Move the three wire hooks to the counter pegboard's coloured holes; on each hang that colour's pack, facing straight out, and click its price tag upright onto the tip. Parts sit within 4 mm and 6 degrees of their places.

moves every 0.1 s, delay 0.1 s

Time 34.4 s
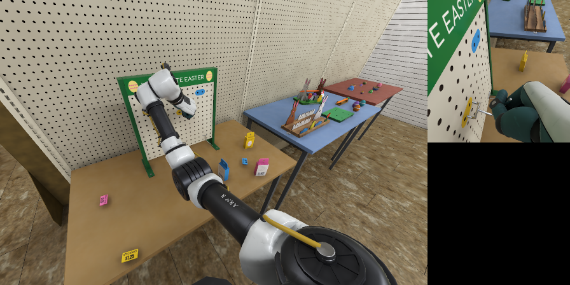C537 R468582415464585538590520540000t538580589i520533579m505540564r490538559l478538554e488582327 E459535

R499495499489497493500
R499495500490497494500
R499495501493497496500
R498497502
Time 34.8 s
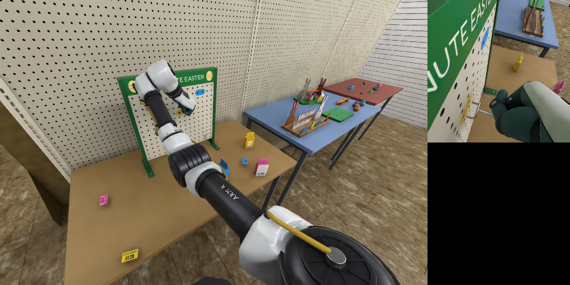C537 R468581415471593524589518541000t538580589i520533579m505540564r490538559l478538554e487572329 E459535

R497497503
R496497504500500500500
R496497503
R497498502501500501500
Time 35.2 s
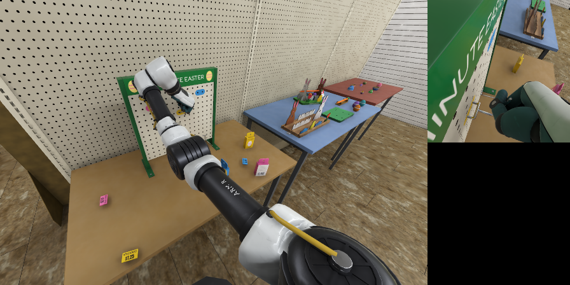C537 R467581417471593522589518542000t538580589i520533579m505540564r490538559l478538554e486568330 E459535

R498499501503500502500
R500501499506500504500
R501503497509500505500
R502504496510500506500
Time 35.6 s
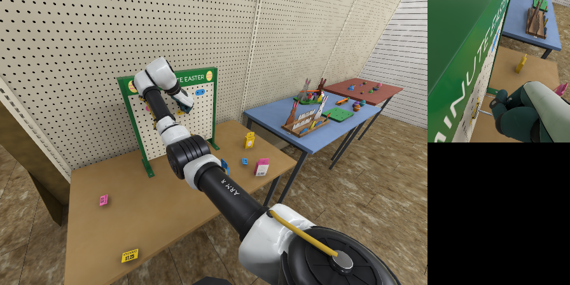C537 R466581418468591527589519543000t538580589i520533579m505540564r490538559l478538554e487574329 E459535

R501503496510500507500
R501503497510500507500
R501504497510500507500
R501504497510500506500
